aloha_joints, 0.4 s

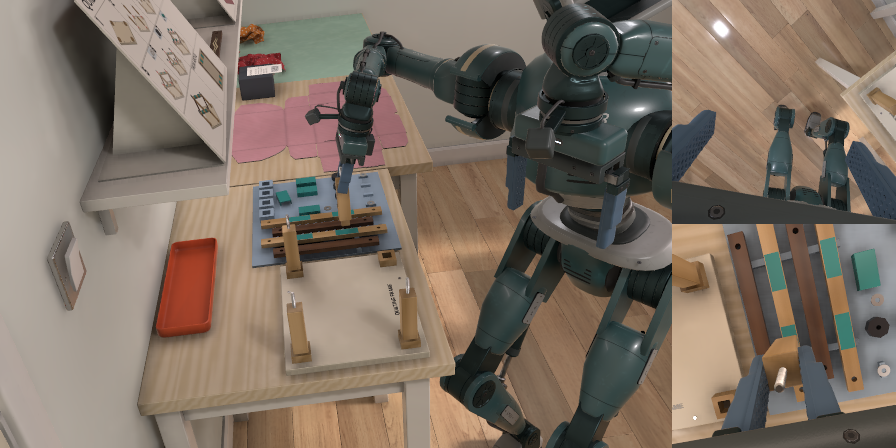R joints 97 99 -87 142 82 -94 77, 293 -381 147, 21 -15 -97, -58 -82 1, 25. L joints 144 33 -120 79 -48 103 -141, 450 214 398, 0 0 -100, 0 -100 0, 110. Torso joints 337. Base. Camera 1051 571 840, -51 -66 -55, -76 65 -8
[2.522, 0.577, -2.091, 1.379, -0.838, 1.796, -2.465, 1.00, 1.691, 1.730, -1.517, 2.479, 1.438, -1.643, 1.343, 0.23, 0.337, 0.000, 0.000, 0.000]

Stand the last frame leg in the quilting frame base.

[2.521, 0.577, -2.092, 1.379, -0.839, 1.796, -2.466, 1.00, 1.683, 1.667, -1.508, 2.499, 1.449, -1.654, 1.427, 0.00, 0.337, 0.000, 0.000, 0.000]
